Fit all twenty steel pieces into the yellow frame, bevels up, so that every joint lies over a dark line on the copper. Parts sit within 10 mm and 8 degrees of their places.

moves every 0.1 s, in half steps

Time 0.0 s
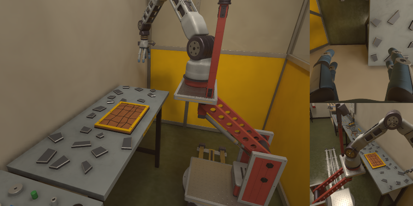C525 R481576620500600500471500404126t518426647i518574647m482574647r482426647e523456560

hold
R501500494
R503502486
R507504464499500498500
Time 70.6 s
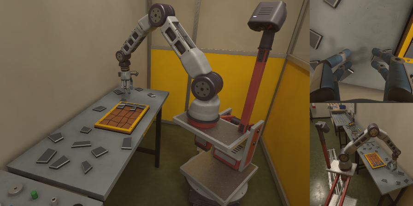C525 R454619558506600507489508401051t518467647i518533647m482533646r482466647e509498508

R474500620495484503500
R474500620495484503500
R474500620495486503500
R474506618497486502500
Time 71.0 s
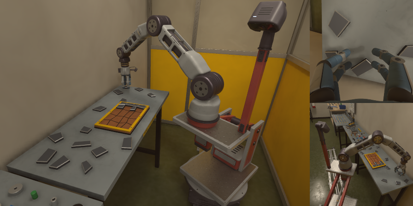C525 R449619582504600503501503400051t518467647i518533647m482533646r482466647e505512522

R475516612497486502500
R478526598497488502500
R483526580498490504500
R489522554498494504500
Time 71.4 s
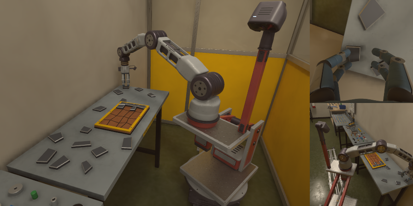C525 R444623603502600500509500400051t518467647i518533647m482533646r482466647e502531535

R492518530499496503500
R496516512
R499514506
R501512502
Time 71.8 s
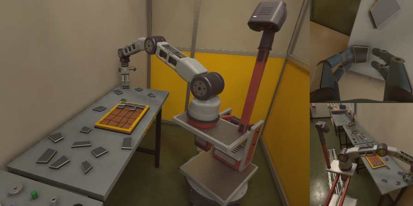C525 R443626607501600500511500401051t518467647i518533647m482533646r482466647e502538538

R500506500
hold
hold
R497512499
R494524499
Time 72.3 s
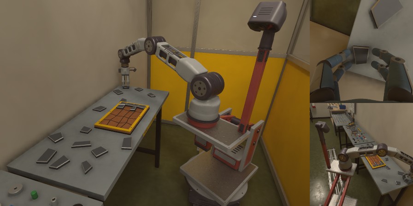C525 R443628607501600500511500401051t518467647i518533647m482533646r482466647e501538538

R494530499
R497524499
hold
R500510500t500502500i500498500m500499500r500502500
Rt500505500i500495500m500495500r500505500
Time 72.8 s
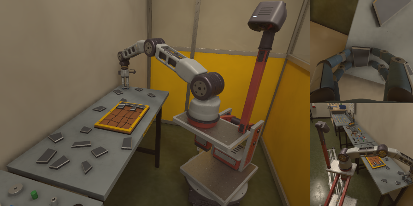C525 R442631607501600500511500401051t518467647i518533646m482533646r482466646e501541538

Rt500509500i500491500m500492500r500508500
Rt500510500i500488500m500489500r500512500
Rt500505500i500489500m500490500r500511500
Rt500503498i500496499m500498499r500502499
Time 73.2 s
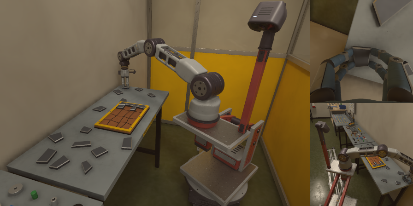C525 R442631607501600500511500401039t518474647i518529647m482526646r482474646e501541538

Rt500508497i500489497m500494498r500504498
Rt500513495i500482494m500487495r500512495
Rt500512496
Ri500483496r500511497
Rt500511497
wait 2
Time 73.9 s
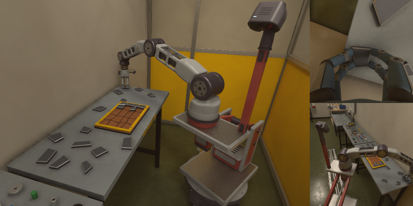C525 R442632607501600500511500401037t518475646i518528645m482524645r482476645e500541538

R501496502
R502482499
R502462492500502500500
R498450477498508501500
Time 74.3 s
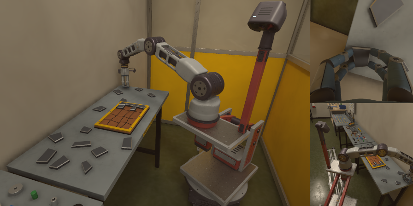C525 R443627605501600500510499400037t518474646i518528646m482524645r482476645e501539538

R495448443498522501500
R495454409498534501500
R494468382497542499500
R495484374496548501500
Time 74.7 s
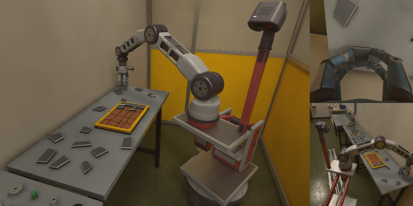C525 R442620586500600498485498401037t518474646i518528646m482524645r482476645e502521528

R494494368496550501500
R495496367497548502500
R494498365496548501500
R494496365496550501500
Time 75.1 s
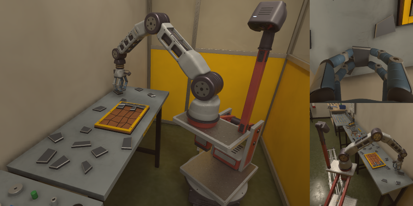C525 R441619562498600497456496410037t518474646i518528646m482524645r482476645e503507514

R494498368497550502500
R495498367497550502500
R495500367495550503500
R494498365495548503500
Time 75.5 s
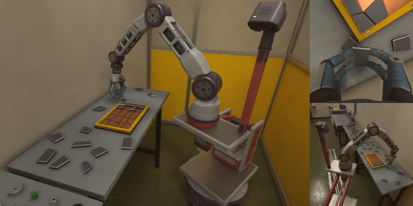C525 R439619535495600496427494432037t518474646i518528646m482524645r482476645e505497499

R495498367498548504500
R494498365497550502500
R495498367497550502500
R495498367498550504500
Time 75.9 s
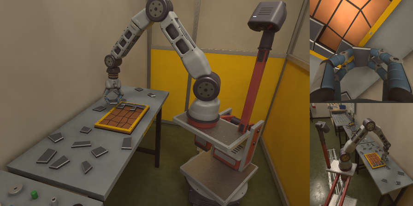C525 R438619504492600498407491465037t518474646i518528646m482524645r482476645e506491485

R494498365498550504500
R494498365498550504500
R495500370498548504500
R496500379499544503500
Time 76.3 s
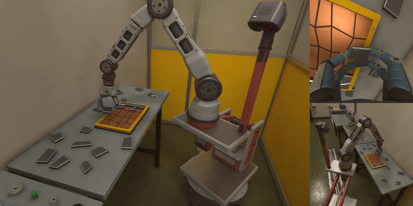C525 R437619477489599501401489498037t518474646i518528646m482524645r482476645e507487471

R497500400499536503500
R498500423499528503500
R499506452498518501500
R498514477498510501500
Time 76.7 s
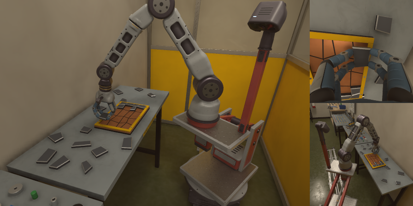C525 R436620464488599503402487515037t518474646i518528646m482524645r482476645e507487462

R498518494
R501518497
R500514500
R500510500
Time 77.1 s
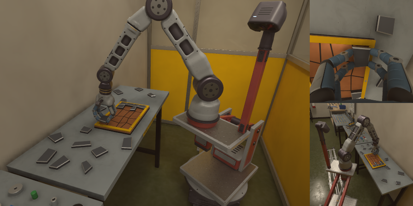C525 R436624463487599503402487517037t518474646i518528646m482524645r482476645e504489461

R501506502
R500504500
hold
hold
Rt500512496i500483495m500489497r500510498
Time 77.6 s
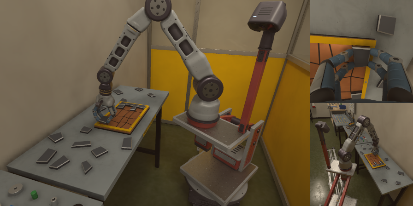C525 R436624463487599503402487517037t518474646i518528646m482524645r482476645e504489461

hold
hold
R501502502499500498500
R501506502499502498500
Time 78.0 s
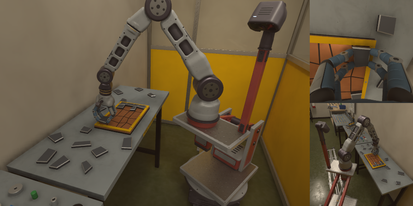C525 R436625463488599503402487517037t518474646i518528646m482524645r482476646e503489461

R501508502499502498500
R500508500
R500506500
hold
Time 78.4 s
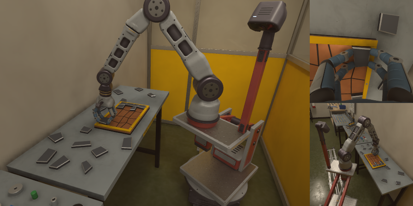C525 R436626463489599503402488517037t518474646i518528646m482524645r482476646e502491462

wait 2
R500500500t500506499i500491498m500494499r500505499
Rt500499500i500499500m500499500r500501500
Ri500501500m500501500r500499500
hold
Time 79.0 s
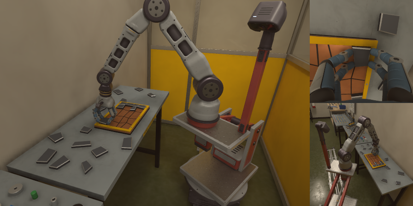C525 R436627463489599503402488518039t518473646i518529646m482524646r482475646e502491462

Rt500499500i500501500m500501500r500499500
Ri500502500m500502500r500498500
Rt500497500i500503500m500503500r500497500
Ri500501500
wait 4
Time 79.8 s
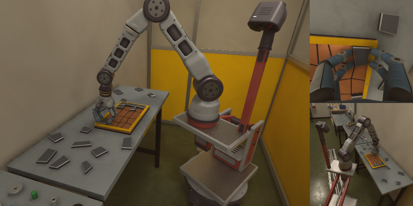C525 R436626463488599503402488517044t518470646i518530646m482527645r482472646e502491462

R500492500
R502482499t500498500i500501500m500501500r500499500
R502472492500502500500t500495500i500505500m500507500r500494500
R502468479499508498500t500493501i500507501m500509501r500491501
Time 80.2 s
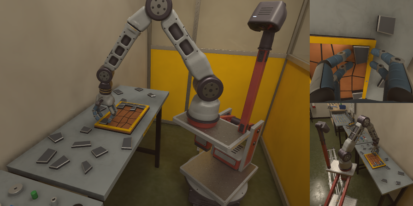C525 R437623462489599503402488519049t518467646i518533646m482531646r482469646e504489461

R504470446499518496500m500509501
R510478415499528496500t500496500i500504500
R513490389498534494500r500498500
R514496380495540493500
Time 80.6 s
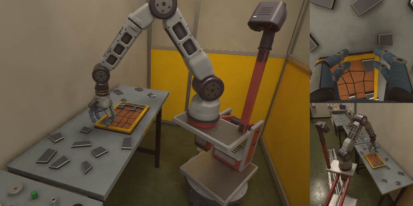C525 R438619444493600504408492538059t518462646i518538646m482538646r482463647e507487454

R514500376495542493500
R515502378495540493500
R514512380494538495500
R513522389494538495500
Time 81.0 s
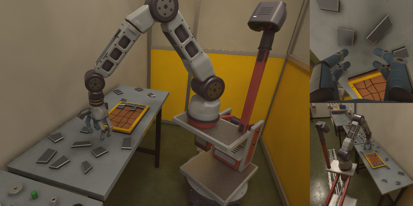C525 R441620419498600502422497563060t518462646i518538646m482538646r482462647e506490442

R511526407495532496500
R510522430496524498500
R505518458496514498500
R502518479497506499500
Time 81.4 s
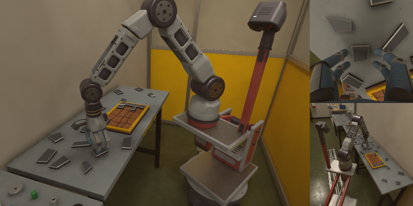C525 R443625407500600500433500574060t518462646i518538646m482538646r482462647e504494434

R500516493
R501512497
R498508501
hold
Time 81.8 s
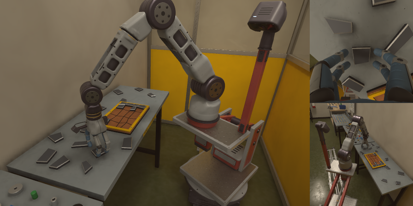C525 R443627406499600500433500574060t518462646i518538646m482538646r482462647e502496433

R500502500
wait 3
R501514502499500498500
R502526503
R501530502
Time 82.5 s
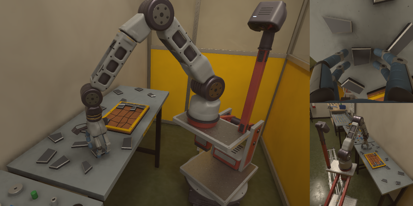C525 R443630406500600499433501574060t518462646i518538646m482538646r482462647e501497432

R500520500
R500514500
Rt500502500i500498500m500499500r500502500
Rt500505500i500495500m500495500r500506500
Rt500508500i500492500m500492500r500509500
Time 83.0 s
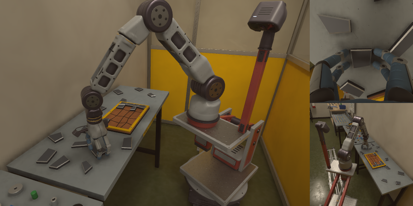C525 R443631406500600500433500574057t518464646i518537646m482537646r482462646e500498432

Rt500510500i500489500m500488500r500512500
Rt500502500i500496500m500496500r500504500
Rt500505499i500492499m500493499r500508499
Rt500510497i500484496m500488497r500512497
Rt500512497i500482496m500485497r500515497
Rr500513497
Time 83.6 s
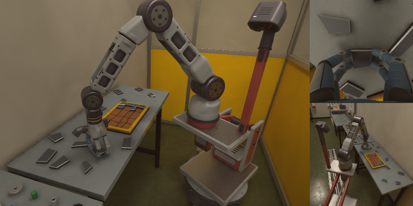C525 R443632406500600499433500574046t518469646i518532646m482529645r482470645e500498432

Rm500487497
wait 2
R503496501
R501482502
R501462509500494500500
R503450522499486498500
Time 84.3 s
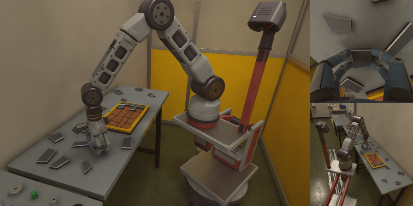C525 R443627408500600499431500572046t518469646i518531646m482529645r482470645e502496433

R510448556498468497500
R516456589497448495500
R518470614498432494500
R521484624498426494500
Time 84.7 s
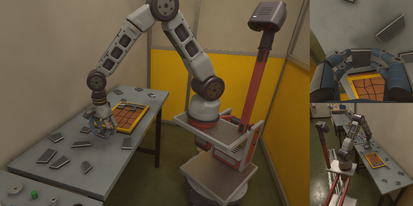C525 R447619426504600498409504541046t518469646i518531646m482529645r482470645e507489443

R521494629500422493500
R521496629500422493500
R521500629502422492500
R521498629503422493500
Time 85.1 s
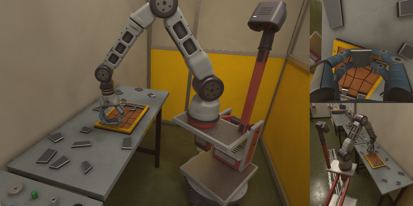C525 R452619453509600501401509487046t518469646i518531646m482529645r482470645e508486456

R523498628504422492500
R523498628504422492500
R521500629505422494500
R523500628508422494500
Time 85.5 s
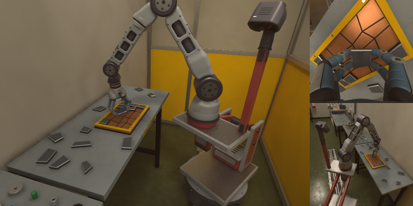C525 R457619479511599508423514438046t518469646i518531646m482529645r482470645e510485466

R522500623508424494500
R519498616507428495500
R516498596508440497500
R511498572506454498500
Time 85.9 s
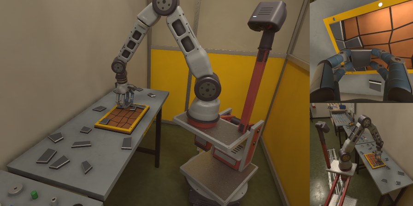C525 R461619501508598517459518411046t518469646i518531646m482529645r482470645e513484475

R506504544504472499500
R503510522503486501500
R500516507
R501516502
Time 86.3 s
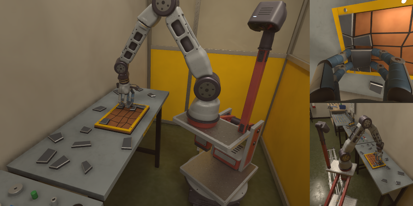C525 R461621505506598518468519407046t518469646i518531646m482529645r482470645e512485478

R500514500
R499510498
R499506498
R500504500
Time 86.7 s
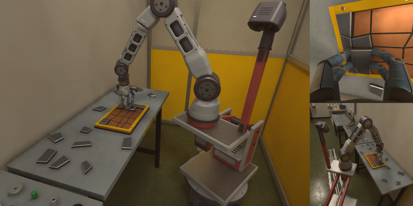C525 R461624505506598519468519407046t518469646i518531646m482529645r482470645e511486478

hold
hold
hold
R500502500499500498500
R499504498
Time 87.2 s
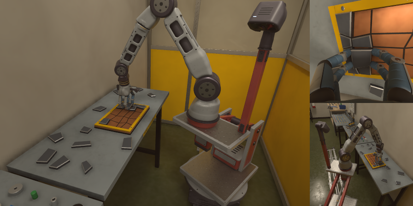C525 R461624505506598518468519407046t518469646i518531646m482529645r482470645e510486478

R499508498499500498500
R500508500
hold
R500502500
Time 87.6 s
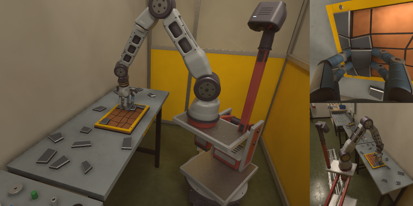C525 R461626505507598518468519407046t518469646i518531646m482529645r482470645e509487479

hold
R500500500
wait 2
R500500500t500506498i500491498m500494499r500506499
Rt500501500i500499500m500499500r500501500
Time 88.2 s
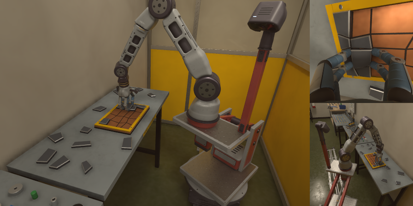C525 R461626505507598518468519407046t518469646i518531646m482529645r482470645e509487479

Rt500499500i500501500m500501500r500499500
hold
Rt500499500i500501500m500501500r500499500
Rt500497500i500503500m500504500r500497500
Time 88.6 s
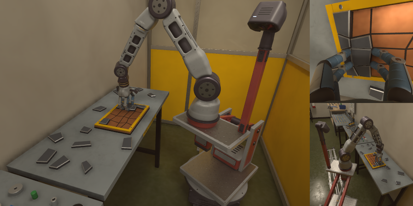C525 R461626505507598518468519407048t518468646i518532646m482531645r482469645e509487479

Rt500497500
hold
Ri500503500
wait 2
Ri500502501
Ri500502501
hold
Ri500503501
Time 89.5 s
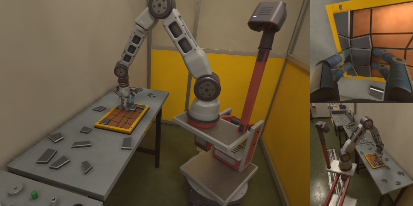C525 R461626505507598518468519407053t518465646i518534646m482534645r482467645e509487479

R500496500
R500488500
R501478504t500499500m500501500r500498500
R502470513500502500500i500499500m500502501r500498501
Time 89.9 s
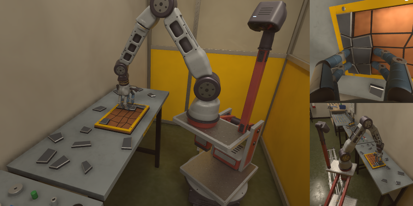C525 R461623506507598518468519407056t518465646i518537647m482534645r482466645e510486479

R503470537498504501500r500498501
R508478568496508501500
R510488595494512502500
R513496613494514502500
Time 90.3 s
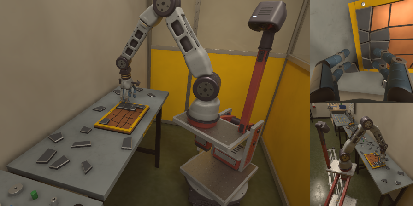C525 R463619518507599515463516409055t518465646i518536647m482536646r482464646e514485485

R514498619495514503500
R516500621495514503500
R514500619495514503500
R514502619495514503500
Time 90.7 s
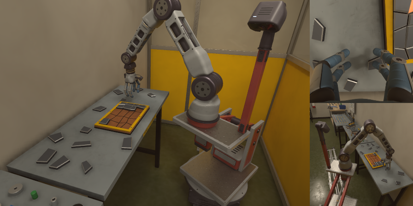C525 R466619545506599509452510413055t518465646i518536647m482536646r482464646e515489498

R514500619495514503500
R514500619495514503500r500499500
R514500619495514503500
R514500619495516503500
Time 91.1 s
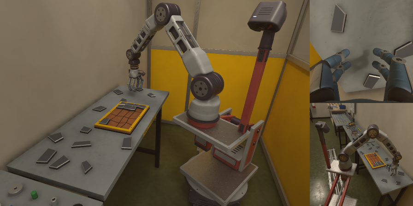C525 R468619566504600505445506417055t518465646i518536647m482536646r482464646e516495512

R515506616495516503500
R513516613496514505500
R511524600496512505500
R509524579498508504500
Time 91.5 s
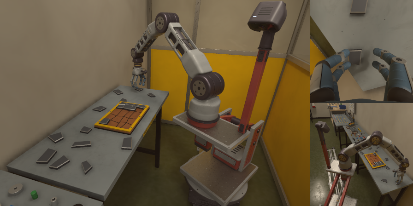C525 R471622591501600500436500423055t518465646i518536647m482536646r482464646e517506527

R508522553499506503500
R503518529
R502516513500502500500
R501514504
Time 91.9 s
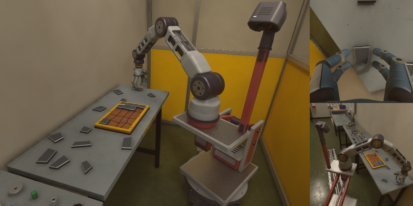C525 R472626596500600499434500425055t518465646i518536647m482536646r482464646e517512532

R500512500
hold
R500502500
hold
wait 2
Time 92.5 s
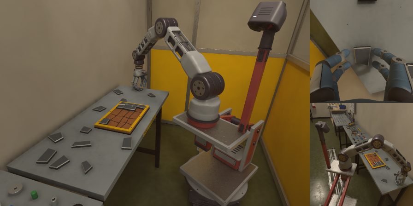C525 R472627596500600499434500425055t518465646i518536647m482536646r482464646e517512533

R497512499
R494524499500502500500
R494530499
R499524498
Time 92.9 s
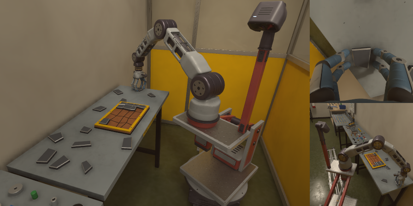C525 R471631596500600499433500425055t518465646i518536646m482536646r482464646e516515534

R500514500
hold
Rt500503500i500497500m500497500r500503500
Rt500506500i500493500m500493500r500507500
Rt500510500i500490500m500490500r500510500
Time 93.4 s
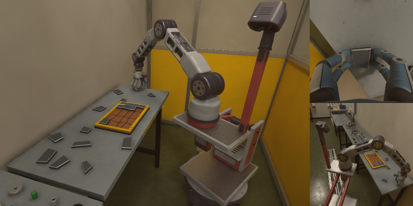C525 R471631596500600499433499425052t518467646i518535646m482535646r482464646e516515534

Rt500510500i500488500m500488500r500512500
Rt500499500i500496500m500497500r500503500
Rt500502499i500494499m500498499r500502499
Rt500507498i500487497m500492498r500508498
Rt500513496i500482495m500486496r500514496
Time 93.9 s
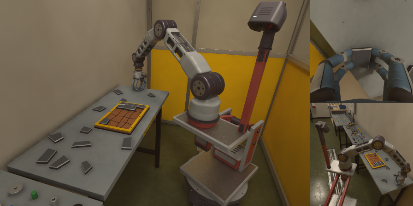C525 R471631596500600499433499425043t518472646i518531646m482527646r482473645e516515534

Rt500512497i500483496
Rr500512497
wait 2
R502494499
R502480499
R500462490501502502500
